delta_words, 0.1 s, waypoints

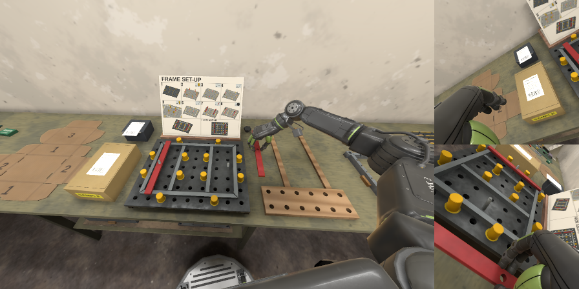R 189 487 459, -1 100 -2, -100 -1 6, 19, tips 15 31 123, 23 65 125, 5 65 124, -10 42 57, -22 41 52. L -473 211 120, 0 100 0, 18 0 -98, 96, tips 15 12 123, 21 -106 124, 4 -106 125, -13 -107 122, -28 -104 102. Base. Head -10 45. Camera 1390, 0 71 71, 100 0 0

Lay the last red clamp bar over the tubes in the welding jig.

R up 18 near 1 tipleft 1 close 15t503529488i498486495m500487495r500500499l500500500 L away 1 tipaway 0 B500500500 E500500
